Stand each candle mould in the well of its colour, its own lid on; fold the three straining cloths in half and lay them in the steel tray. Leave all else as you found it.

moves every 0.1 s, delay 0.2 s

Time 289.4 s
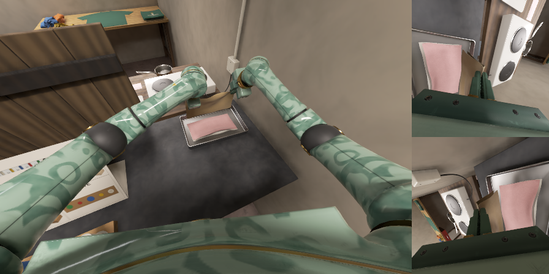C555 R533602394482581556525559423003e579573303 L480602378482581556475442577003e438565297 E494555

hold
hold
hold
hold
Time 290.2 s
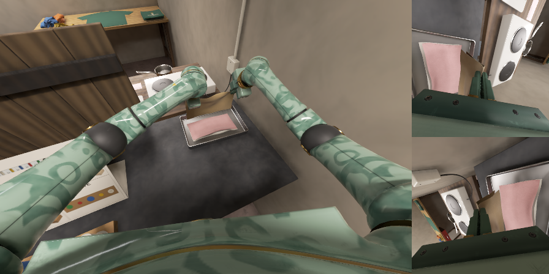C555 R533602394482581556525559423003e579573303 L480602378482581556475442577003e438565297 E494555

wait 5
R499502501 L499502501
R499505503 L498505503501500501500
R498508506501500500500 L498509506502500501500
R497511509502500500500 L497512508502500500500
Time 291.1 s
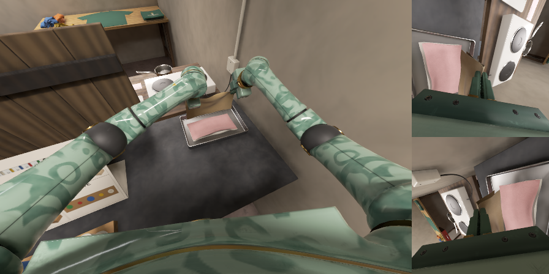C555 R533603395482581556525559423003e578573303 L480603378482581556475442577003e438565297 E494555

R496515510502500501500 L496514510502500500500
R497517511502500501500 L496516511502500500500
R497518511503500501500 L496518510502500501500
R497518509 L497518508502500501500
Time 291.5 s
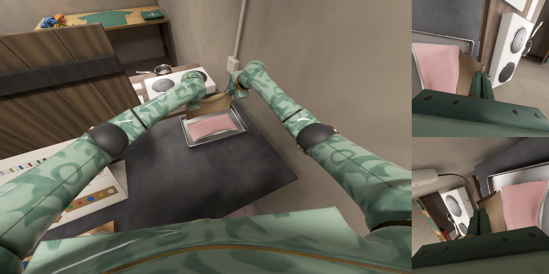C555 R532608398481580557524560424003e575573303 L479608381482580558476439576003e439566297 E494555

R498519504 L498519503
R500519498 L500520498
R503519492 L502519492500500499500
R505517487499500499500 L504516487499500499500
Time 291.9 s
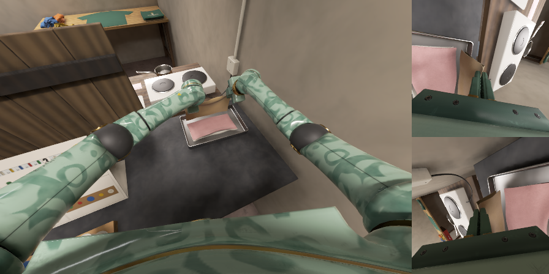C555 R531616402481578559524562425003e571574304 L477616385480578559476438574003e442566297 E494555

R505514484 L505514484
R504513483498500500500 L505514483498500500500
R505513483498500500500 L505513483498500499500
R506513483498500499500 L505513482498500499500
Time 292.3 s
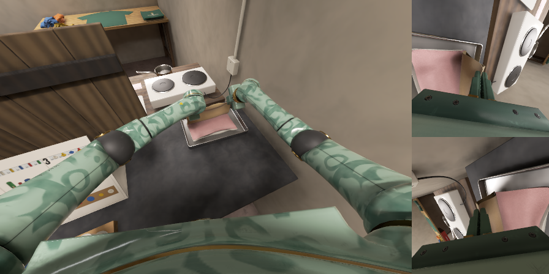C555 R532624398481579558525561425003e574578300 L479624380481579559476438575003e441571294 E494555

R505513482498500499500 L505513482497500499500
R505513483497500499500 L505513483
R505514484 L506513484497500499500
R506515484497500499500 L506514484497500499500e499505496
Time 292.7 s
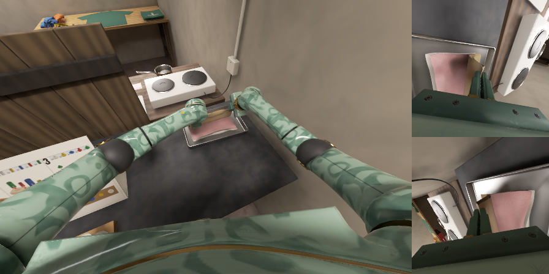C555 R535629390482581556525559423003e578582296 L481629373482581556475441577003e440575291 E494555

R506515484497500499500 L505514484497500499500
R505514485497500499500 L504515484497500499500
R504515484497500499500 L504515484497500499500
R504514485497500499500 L504515485497500499500
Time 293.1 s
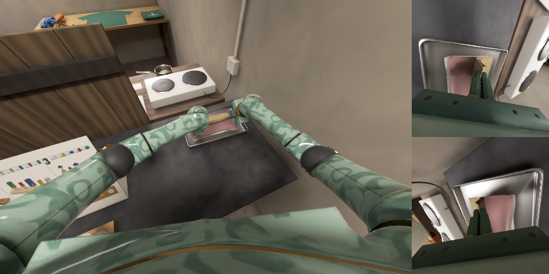C555 R537636384483583553526555421003e581585292 L483636366483583553475445579003e439578289 E494555

R504513487497500499500 L504513487497500500500
R503510490498500500500 L504509490497500500500
R502507493498500500500 L502507492
R501504495 L501504495499500499500
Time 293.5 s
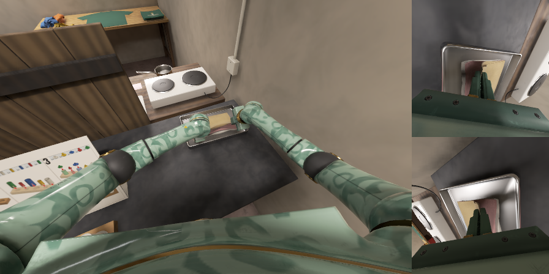C555 R539642378485586549526551418003e583587288 L485642360484586549474448582003e440582287 E494555

L501502498
R500500499
hold
hold
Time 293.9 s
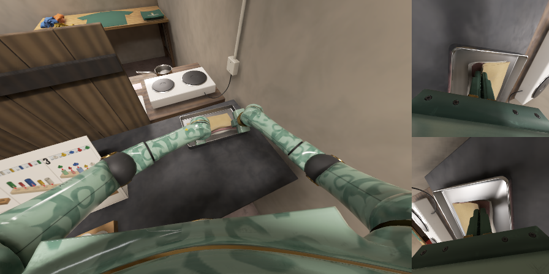C555 R539644375485587548526550418003e584588287 L486644358485587547473450583003e440583286 E494555

R500499499500500500519 L500499499500500500519
hold
R500500500
R500500500
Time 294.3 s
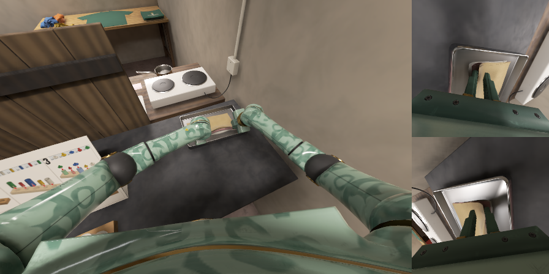C555 R539644375485587548526550418022e584588287 L486644358485587547474450583022e440583286 E494555

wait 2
R500499499
R501495497 L500495498
R502491495499500499500 L501490495
R503486492 L502485492499500500500
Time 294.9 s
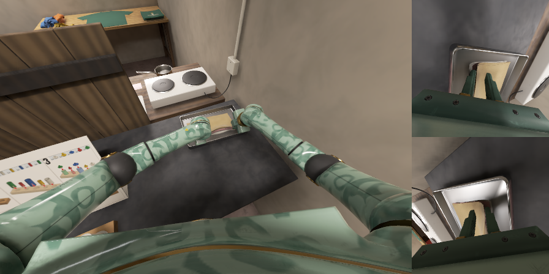C555 R539644375485587548526550418022e584588287 L486644358485587547473450583022e440583286 E494555

R503481489498500499500 L502481489
R503478486497500499500 L501478485498500499500
R502476483497500499500 L498476482497500499500
R498479481496500499500 L491479479496500499500
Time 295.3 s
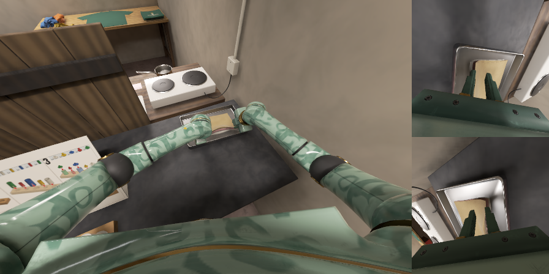C555 R540639372486587546527548417022e588587286 L487638355485587547474451583022e438583285 E494555

R496483481495500499505 L485483478495500499505e480504494
R494486482495500499500 L480487478495500499500
R494487482495500498508 L479488478495500499505
R494488481494500498500 L480488477495499499500
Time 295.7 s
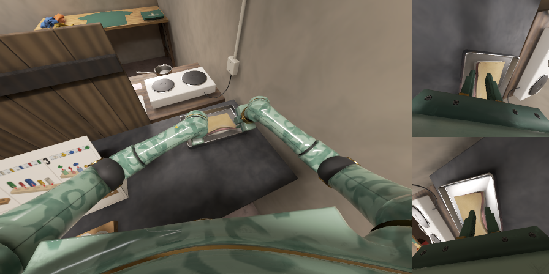C555 R540630365487590542528544414024e592586285 L483629347487590542473456586027e431585283 E494555

R493488481494500498505 L480488477494499499505
R493488482495500499500 L479488477494500499500
R493488482495500499505 L479489477495500499505
R493488481495500498500 L479489477495500499500
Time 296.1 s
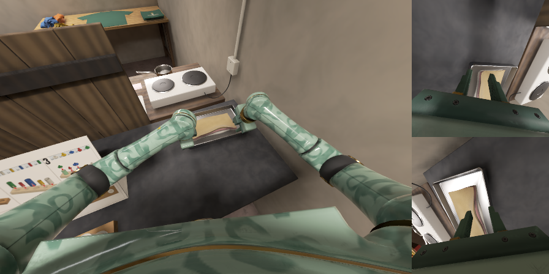C555 R538624357489593535528537411037e592585286 L475624337489593536472463588037e422587278 E494555

R493488482495500498505 L480489478495500499505
R494490485495500499500 L483490481495500499500
R496492487496500499505 L487492485496499499505
R497494491497500499500 L491495489497499500500
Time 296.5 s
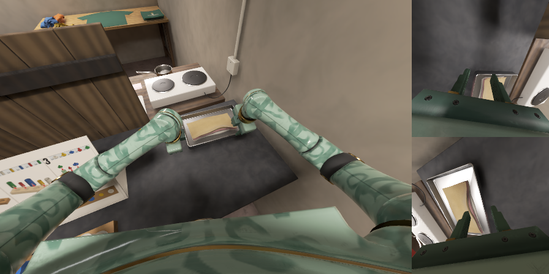C555 R535619350491595529529531409047e592584287 L466619328491595530471469591047e412587274 E494555

R498496494 L494497492498500500500
L497498496
L499499499499500500500
hold
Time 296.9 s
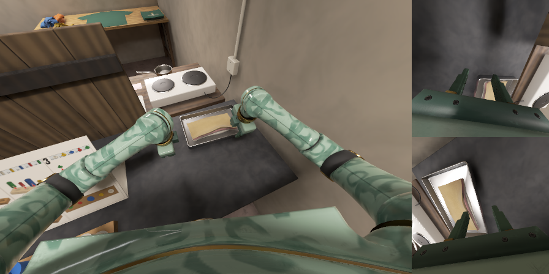C555 R533617346493596525529527408052e592583289 L462616323492596526471473592052e407586273 E494555

hold
hold
hold
hold
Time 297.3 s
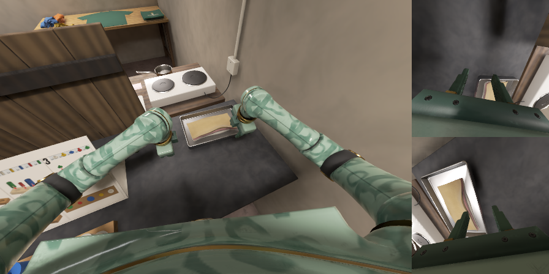C555 R533617345493596525529526408052e592583289 L462616322492596525471474592052e407585273 E494555

hold
hold
hold
hold
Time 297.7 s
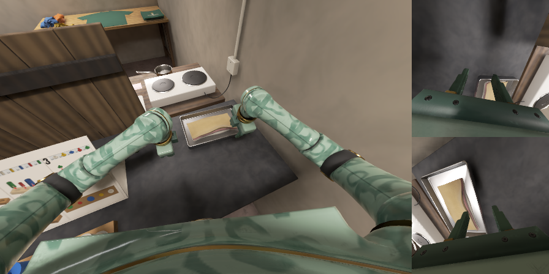C555 R533617345492596525529526408052e592583289 L462616322492597525471474592052e407585273 E494555

hold
hold
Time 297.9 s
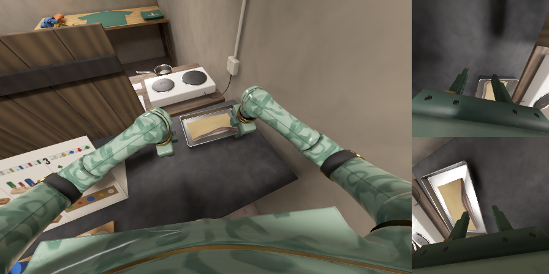C555 R533617345492596525529526408052e592583289 L462616322492597525471474592052e407585273 E494555

hold
hold
hold
hold
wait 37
done
